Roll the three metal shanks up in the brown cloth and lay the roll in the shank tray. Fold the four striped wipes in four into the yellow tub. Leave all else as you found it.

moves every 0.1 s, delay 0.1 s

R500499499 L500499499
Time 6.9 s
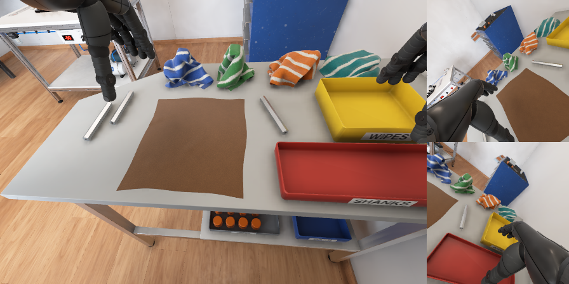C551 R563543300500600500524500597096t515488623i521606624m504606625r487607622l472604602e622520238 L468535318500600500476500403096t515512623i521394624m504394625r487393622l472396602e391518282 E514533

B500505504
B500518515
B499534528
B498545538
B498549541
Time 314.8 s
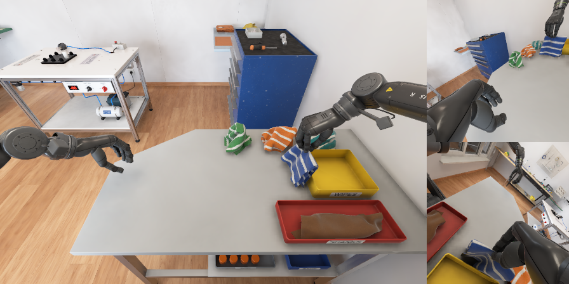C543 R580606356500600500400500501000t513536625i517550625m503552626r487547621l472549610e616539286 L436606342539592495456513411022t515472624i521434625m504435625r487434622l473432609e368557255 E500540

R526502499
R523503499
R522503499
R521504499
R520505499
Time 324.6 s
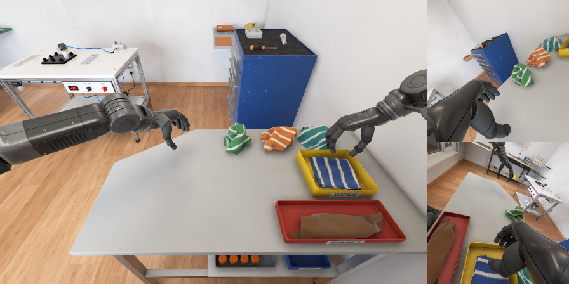C543 R601600348495598479407504537035t515522624i521572625m504572626r487573621l472574609e624540276 L475602367525596510460519410066t515494624i521413625m504413625r487413622l472410609e393556293 E500540

R482497495491511506500 L543498524504497505500
R481497495491512507500 L541499524504497504500
R481498495491513508500 L542502523503497503500
R480498494491513508500 L543504523503498503500e552502519
R480498493490513509500 L544506523503498503500e555502516
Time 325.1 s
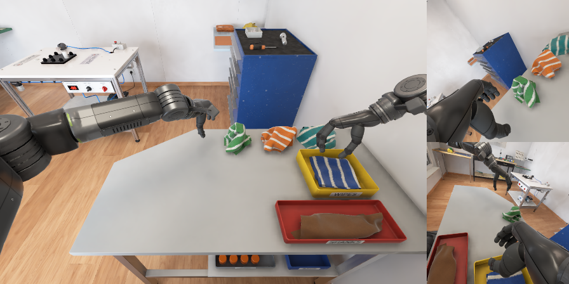C543 R590598345477591466418501557035t515522624i521572625m504572626r487573621l472574609e625541275 L500601381516597518464522409066t515494624i521413625m504413625r487413622l472410609e417555307 E500540

R481499493490514510500 L542509522504498503500e556504512
R482500493491514511500 L539511521503498503500
R483499494492514511500 L534511518503498502500
R484499494493513512500 L526512515502498501500
R486499494494512511500 L519512512502499501500
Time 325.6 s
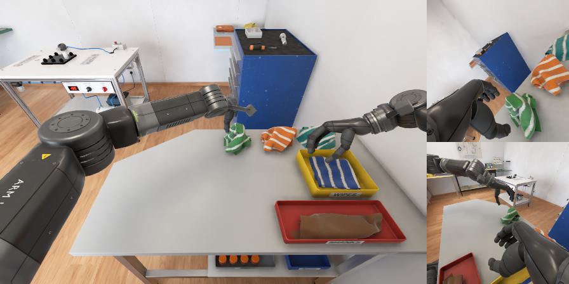C543 R580598343456580460432499573035t515522624i521572625m504572626r487573621l472574609e627543271 L519605392510597522465524409066t515494624i521413625m504413625r487413622l472410609e444558312 E500540

R489500495495512511500 L511513508
R491500496495511511500 L506514505
R492500496496511511500 L502516504
R493500496496511511500 L502518503
R493500495497510511500 L502518502
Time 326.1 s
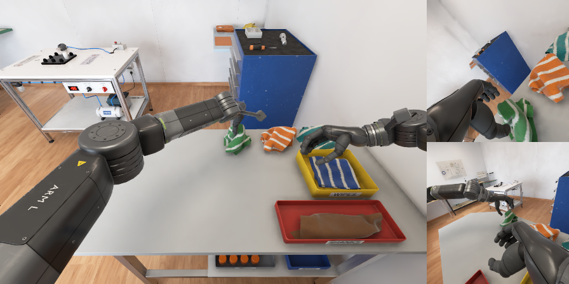C543 R573598341431564465451495587035t515522624i521572625m504572626r487573621l472574609e631547265 L527613397509597524466525409066t515494624i521413625m504413625r487413622l472410609e456563311 E500540

R494500496498509510500 L502517501
R496500497499507508500 L500514500
R497500498499506506500 L500511499
L499506500
hold
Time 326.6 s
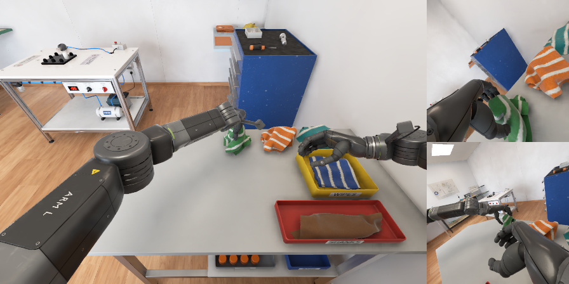C543 R571598340418551474465492593035t515522624i521572625m504572626r487573621l472574609e633551259 L528621398509597524466525409066t515494624i521413625m504413625r487413622l472410609e460568310 E500540

hold
L499498498
hold
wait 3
R498499498 L498498499
R497499498
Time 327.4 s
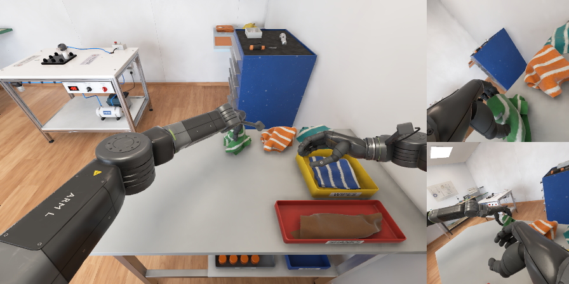C543 R570598340417550475467491594035t515522624i521572625m504572626r487573621l472574609e634551259 L528622398509597524466525409066t515494624i521413625m504413625r487413622l472410609e460568310 E500540

hold
hold
R499498499 L498499498
hold
Lt500494500i500506500m500505500r500505500l500504500
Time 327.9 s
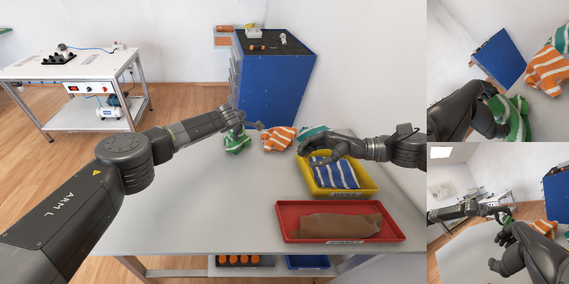C543 R570598340417550475467491594035t515522624i521572625m504572626r487573621l472574609e634551259 L528622398509597524466525409066t515494624i521413625m504413625r487413622l472410609e460568310 E500540

hold
Li500506500m500505500r500505500l500504500
Lt500496500i500505500m500505500r500505500l500504500
Lt500496500i500505500m500505500r500505500l500505500
Lt500496500i500505500m500505500r500505500l500504500
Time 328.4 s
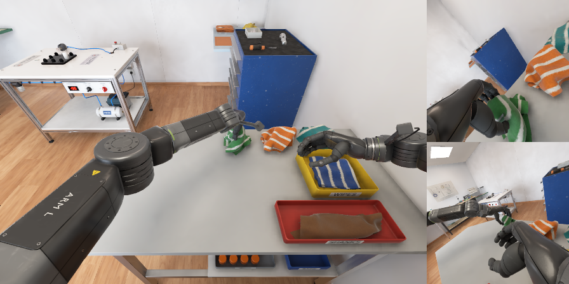C543 R570598340417550475467491594035t515522624i521572625m504572626r487573621l472574609e634551259 L528622398509597524466525409052t515487624i521421625m504420625r487420622l473417609e460568310 E500540

Lt500496500i500505500m500505500r500505500l500504500
L499498499t500496500i500504500m500505500r500505500l500504500
Lt500496500i500504500m500505500r500505500l500504500
Lt500496500i500504500m500505500r500506500l500504500
Lt500496500i500504500m500505500r500506500l500504500
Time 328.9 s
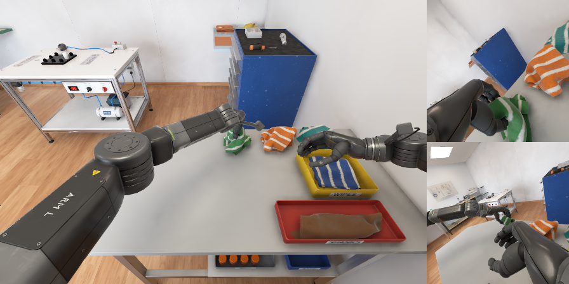C543 R570598340417550475467491594035t515522624i521572625m504572626r487573621l472574609e634551259 L528622398509597524466525409038t515481624i521428625m504428625r487428622l472424609e460568310 E500540

Lt500496500i500504500m500505500r500506500l500505500
Lt500495500i500504500m500505500r500506500l500505500
Lt500495500i500504500m500505500r500506500l500505500
Lt500495500i500504500m500505500r500506500l500505500
Lt500495500i500504500m500505500r500506500l500505500
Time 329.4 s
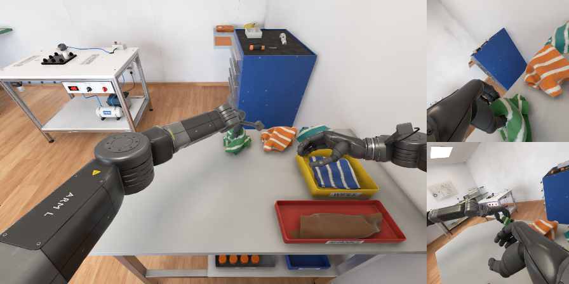C543 R570598340417550475467491594035t515522624i521572625m504572626r487573621l472574609e634551259 L528622398509597524466525409025t515475625i521434625m504436626r487437622l472431609e460568310 E500540

Lt499495500i500504500m500506500r500506500l500505500
Lt499495500i500504500m500506500r500506500l500506500
Lt500495500i500504500m500506500r500506500l500506500
Lt500495500i500504500m500506500r500506500l500506500
Lt500494500i500505500m500506500r500506499l500506500
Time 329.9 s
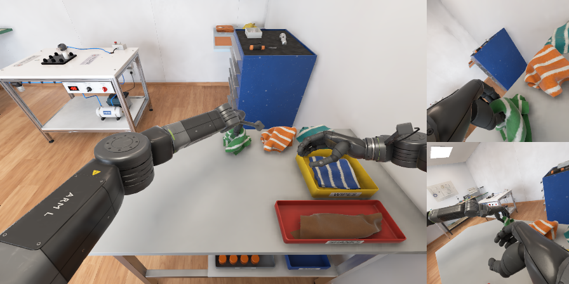C543 R570598340417550475467491594035t515522624i521572625m504572626r487573621l472574609e634551259 L528622398509597524466525409012t515468625i521440625m504444626r487446622l472439609e460568310 E500540

Lt500494500i500505500m500506500r500506499l500506500
Lt500494500i500505500m500506499l501506500
Lt500493499i500506500m500505499l501506500
Lt500491499i500506500
Lt500496499i500508499
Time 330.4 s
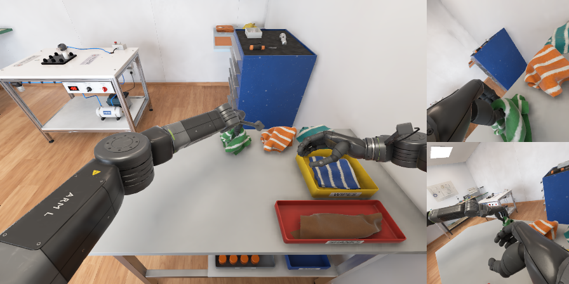C543 R570598340417550475467491594035t515522624i521572625m504572626r487573621l472574609e634551259 L528622398509597524466525409002t515464626i521445627m504450627r487453621l472450610e460568310 E500540

Lt500490497i500506498m501505498
Lt501481493i499510496m501507496
Lt502473490i499513495m501509495
Lt502471489i498514494m501510495
hold
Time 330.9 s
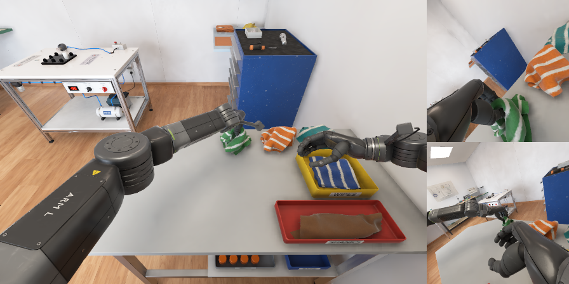C543 R570598340417550475467491594035t515522624i521572625m504572626r487573621l472574609e634551259 L528622398509597524466525409000t515463626i522447626m504449627r487453621l473451609e460568310 E500540

Lt502472489
Li500515494
hold
hold
hold
L499493498
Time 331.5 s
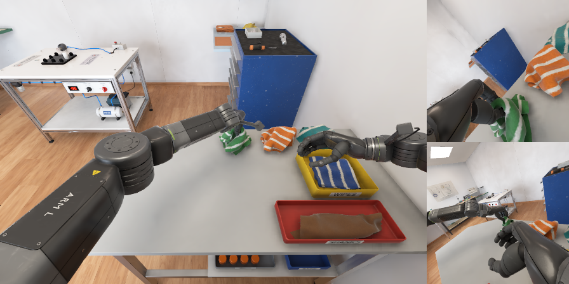C543 R570598340417550475467491594035t515522624i521572625m504572626r487573621l472574609e634551259 L528622398509597524466525409000t516463626i522447626m505449627r487453621l473451609e460568310 E500540

L498486498
R499499499500500501500 L497478497500500499500e493486504
L497474496499500498500
R498498499500501501500 L496470495498500498500
R498498499499501501500 L496467495
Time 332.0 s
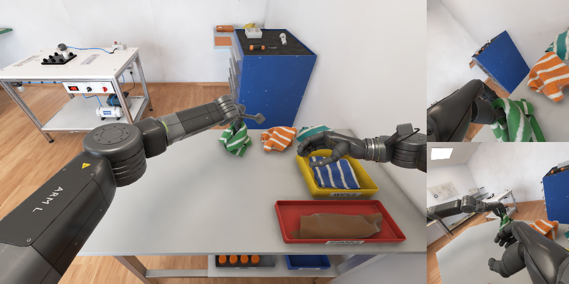C543 R570598340416549475467491594035t515522624i521572625m504572626r487573621l472574609e634551259 L527614398510597523467525409000t516463626i522447626m505449627r487453621l473451609e457563311 E500540

R498498499499501501500 L495465494498501498500
R498499499499501502500 L495465493498501498500
R497498498 L492465492498501497500
R496498498500501502500 L490463490498501497500e482481501
R494497499500501503500 L484462486497502496500e475480501
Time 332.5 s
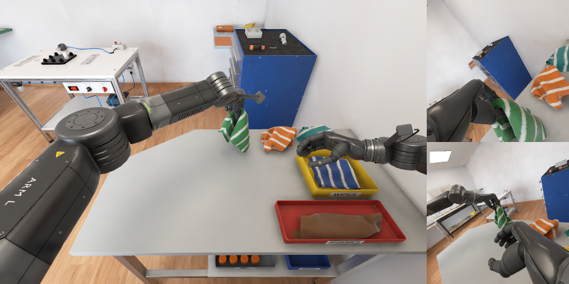C543 R569598340415546476469492595035t515522624i521572625m504572626r487573621l472574609e634552259 L525597395514597520467524409000t516463626i522447626m505449627r487453621l473451609e449556312 E500540

R492498499499502503500 L481460482496503495500e470481499
R490497499498502504500 L477459479495503494500
R489497498498503504500 L474458477495503494500
R487497498499503505500 L473459475494503494500
R486497499499503505500 L473460475494503494500
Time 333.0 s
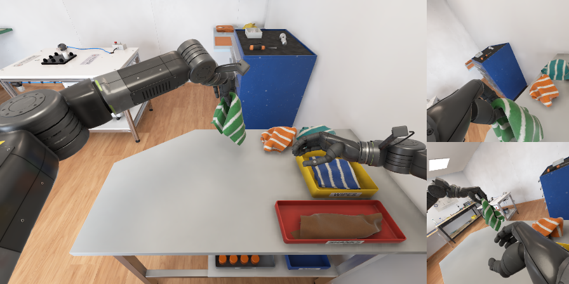C543 R565597340411540478473492596035t515522624i521572625m504572626r487573621l472574609e634553259 L515577385523596513465520409000t516463626i522447626m505449627r487453621l473451609e433547311 E500540

R484496499499503505500 L474461475494503494500
R483496499498504506500 L475463476495503495500e473487490
R479496499498505508500 L475463474494504495500e473486488
R475495500499505509500 L474463472494504494500
R470495500499505510500 L473463471494504494500
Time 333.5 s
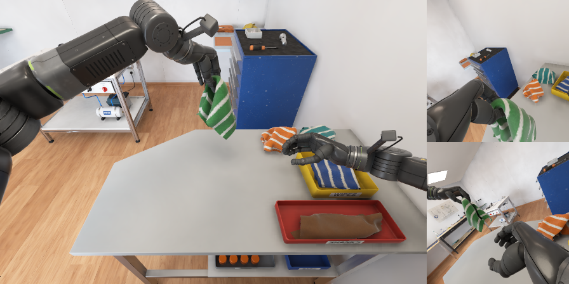C543 R558595341406530483479492597035t515522624i521572625m504572626r487573621l472574609e634555259 L504560374532595503462516409000t516463626i522447626m505449627r487453621l473451609e417540306 E500540

R470495500498506510500 L474466473494504495500
R474496500498505510500 L477471476494503496500
R480496500499504508500 L482478480495503496500
R487497500500503506500 L488485486496502497500
R492498499500502504500 L493491491497501499500
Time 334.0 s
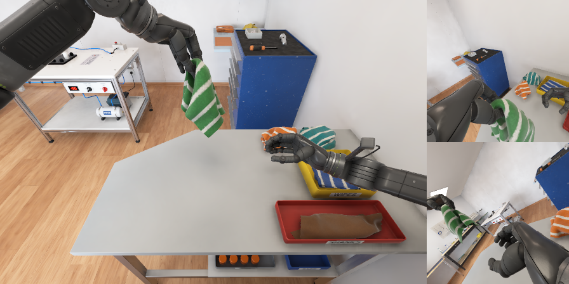C543 R544593342401513491489491599035t515522624i521572625m504572626r487573621l472574609e633561262 L492543360540591492457511410000t516463626i522447626m505449627r487453621l473451609e406537301 E500540

R496498499500502502500 L496494494498500500500
R497498499500501502500 L496495496
L497497496499500499500
R497499499500500501500 L497498497
hold
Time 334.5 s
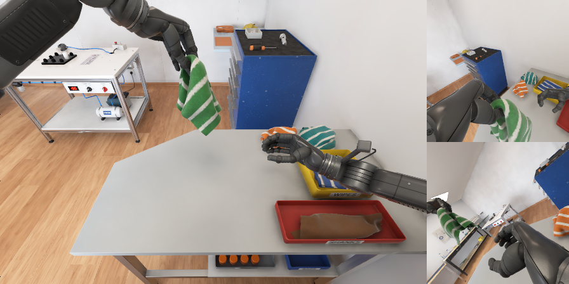C543 R542592342401509493492491599035t515522624i521572625m504572626r487573621l472574609e632564262 L491541358541590489457508410000t516463626i522447626m505449627r487453621l473451609e404537299 E500540

hold
hold
hold
hold
R500499499
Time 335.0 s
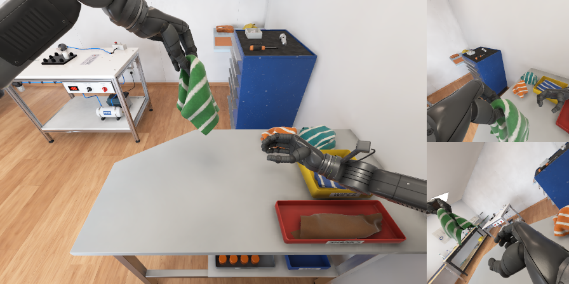C543 R542592342401509493492491599035t515522624i521572625m504572626r487573621l472574609e632564262 L491541358541590489457508410000t516463626i522447626m505449627r487453621l473451609e404537299 E500540

L500499499
hold
hold
hold
L499499498
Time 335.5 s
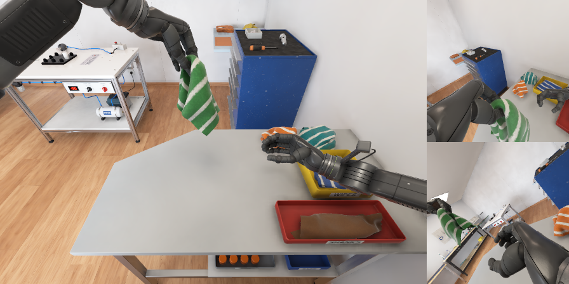C543 R542592342401509493492491599035t515522624i521572625m504572626r487573621l472574609e632564262 L491541358541590489457508410000t516463626i522447626m505449627r487453621l473451609e404537299 E500540

hold
hold
hold
hold
hold
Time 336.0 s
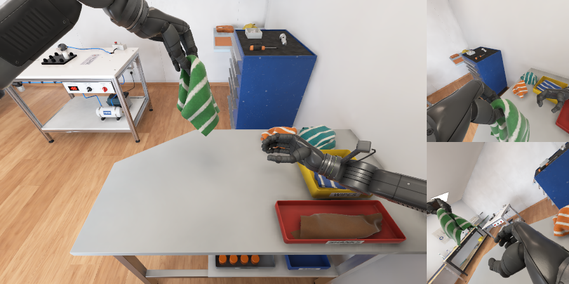C543 R542592342401509493492491599035t515522624i521572625m504572626r487573621l472574609e632564262 L491541358541590489457508410000t516463626i522447626m505449627r487453621l473451609e404537299 E500540

hold
hold
hold
hold
hold
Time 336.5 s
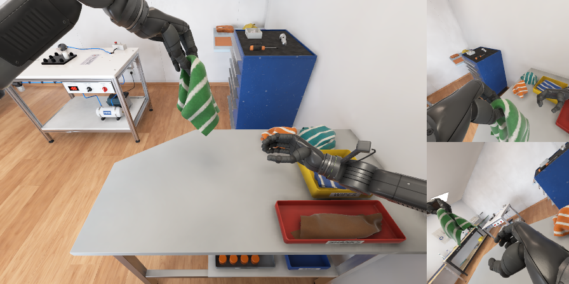C543 R542592342401509493492491599035t515522624i521572625m504572626r487573621l472574609e632564262 L491541358541590489457508410000t516463626i522447626m505449627r487453621l473451609e404537299 E500540

hold
hold
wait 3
R494498499499500505500
R487497500497500510500
R480496500496499514500e492514512
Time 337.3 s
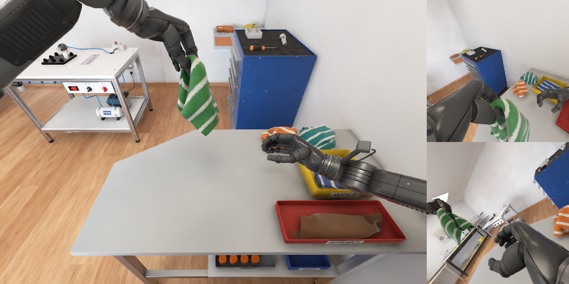C543 R541592342400506493492491599035t515522624i521572625m504572626r487573621l472574609e632565263 L491541358541590489457508410000t516463626i522447626m505449627r487453621l473451609e404537299 E500540

R476494500496499516500e489517515
R473493500496500518500e486522516
R470492500496500520500
R469492500496500519500
R468491500496500518500
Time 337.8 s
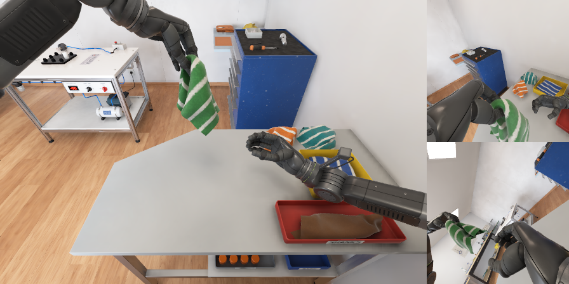C543 R530588342403477492493496600035t515522624i521572625m504572626r487573621l472574609e626574270 L491541358541590489457508410000t516463626i522447626m505449627r487453621l473451609e404537299 E500540

R468490499496501516500
R470490499497501513500
R472489498498500509500
R475488499499500505500
R477488498
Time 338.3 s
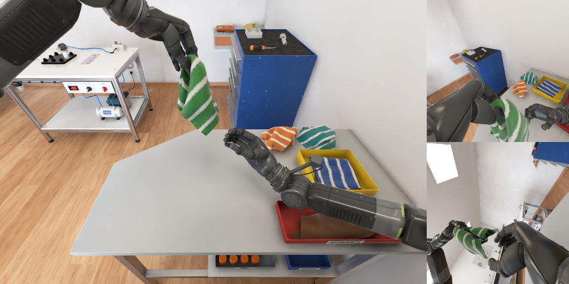C543 R516583343411454494494500600035t515522624i521572625m504572626r487573621l472574609e616587276 L491541358541590489457508410000t516463626i522447626m505449627r487453621l473451609e404537299 E500540

R479488498
R481488497
R483489497e491503507
R487492498
R489493498
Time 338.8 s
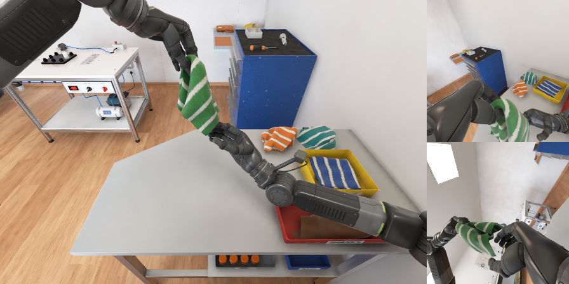C543 R504577342413451495494500600035t515522624i521572625m504572626r487573621l472574609e610591279 L491541358541590489457508410000t516463626i522447626m505449627r487453621l473451609e405537299 E500540

R491494498
R493495498
R495495499
R496497499
R498498499
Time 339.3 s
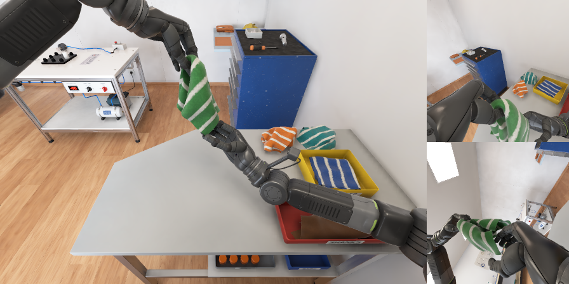C543 R500575342413451495494500600035t515522624i521572625m504572626r487573621l472574609e608592281 L491541358541590489457508410000t516463626i522447626m505449627r487453621l473451609e405537299 E500540

hold
hold
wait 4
Rt500504500i500495500m500494499r500496500l500495500
hold
Ri500495500m500495500r500496500l501495500
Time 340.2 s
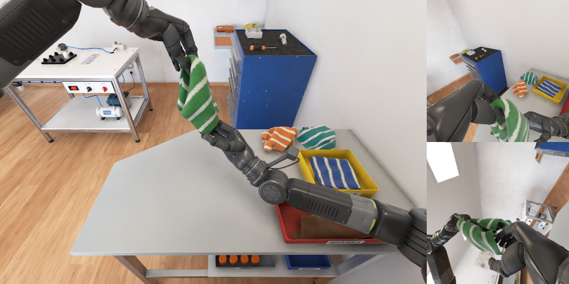C543 R500575342413451495494500600031t515524624i521570625m504569625r487571621l472572609e607593281 L491541358541590489457508410000t516463626i522447626m505449627r487453621l473451609e405537299 E500540

Rt500503500i500495500m500496500r500496500l501495500
Rt500503500i500495500m500496500r500496500l500495500
Ri500495500m500495500r500496500l500495500
Rt500503500i500495500m500496500r500496500l500495500
Rt500503500i500495500m500496500r500496500l500495500
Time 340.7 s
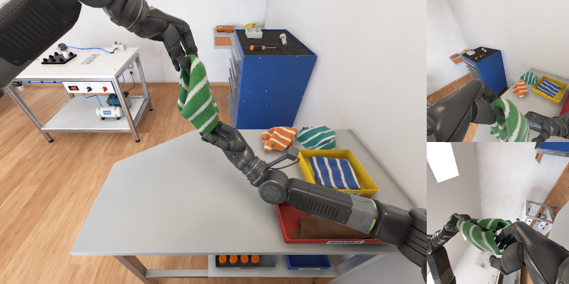C543 R500575342413451495494500600019t515528624i521562625m504562625r487564621l472564609e607593281 L491541358541590489457508410000t516463626i522447626m505449627r487453621l473451609e405537299 E500540

Rt500503500i500495500m500495500r500496500l500495500
Rt500504500i500495500r500496500l500495500
Rt499504500i500495500m500495500r500496500l500495500
Rt499504500i500494500m500495500r500495500l500495500
Rt500504500i500495500m500495500r500495500
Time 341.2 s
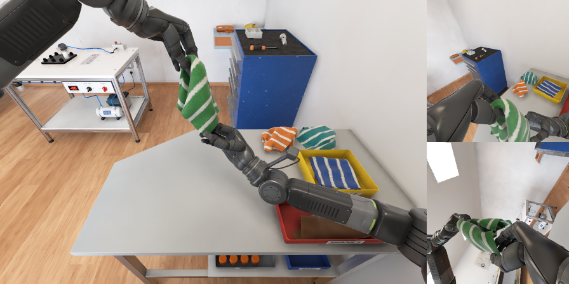C543 R500575342413451495494500600007t515533624i521555626m504555625r487558621l472556609e607593281 L491541358541590489457508410000t516463626i522447626m505449627r487453621l473451609e405537299 E500540

Rt500504500i500494499m500495500r500495500l500496500
Rt500504500i500494498m500495500r500495500l500495500
Rt500504500m500495500r500495500
Rt500506500r500495500
Rt500507500
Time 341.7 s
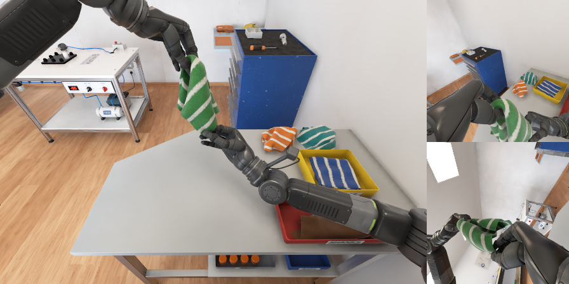C543 R500575342413451495494500600000t515536625i522550625m504548626r487551622l472550609e607593281 L491541358541590489457508410000t516463626i522447626m505449627r487453621l473451609e405537299 E500540

Ri499497499
Rt502511496i499495498m501497498
Rt503519492i498490496m501494497
Rt503525489i498487495m501493496
hold
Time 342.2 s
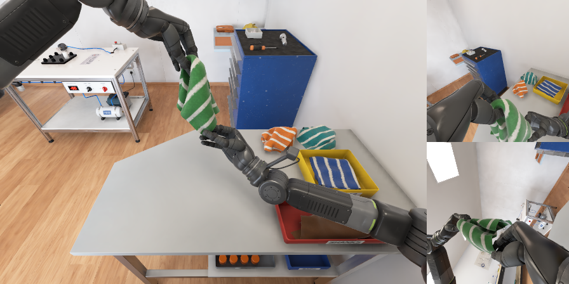C543 R500575342413451495494500600000t514539625i521550625m504547626r487548621l472549609e607593281 L491541358541590489457508410000t516463626i522447626m505449627r487453621l473451609e405537299 E500540

hold
Ri499488495
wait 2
R502496499500500497500 L497500498499500499500
R503494500501500494500 L494501498498500498500
R504491500501499491500 L491502497498500497500
R504489501501499489500 L489503497498499496500
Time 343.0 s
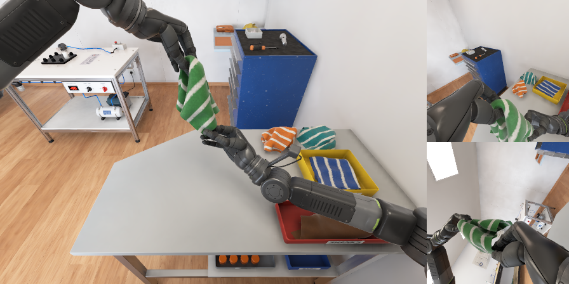C543 R500574342411455495494500600000t514539625i520549625m504547626r487548621l472549609e609591281 L490542357542590488458508410000t516463626i522447626m505449627r487453621l473451609e404538299 E500540

R505487501501499486500 L487504496497499494500
R505486502502498485500 L487505496497499494500
R505486502502498483500e513474502 L486505496497499494500e486508491
R506485503502498482500e513469503 L486506496496499494500
R506484501502497481500e512457505 L486506496496500493500
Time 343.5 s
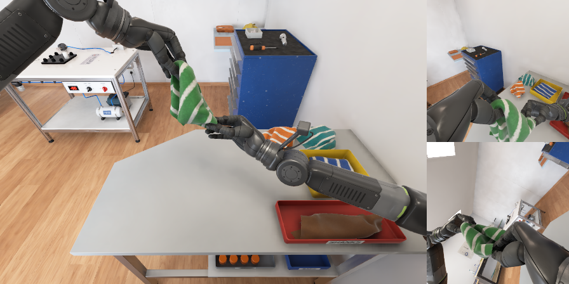C543 R502569343403478492491500600000t514539625i520549625m504547626r487548621l472549609e615581281 L484544356551585484460507409000t516463626i522447626m505449627r487453621l473451609e397542295 E500540

R506483501502497481500e511443507 L487506496496500493500
R506483502503498481500e508437506 L487507496496500493500
R505485502503498481500e503440504 L489508496496499493500
R505485503503498481500e501450501 L491507496497499493500
R505486502503497481500e498458500 L493508496497500494500
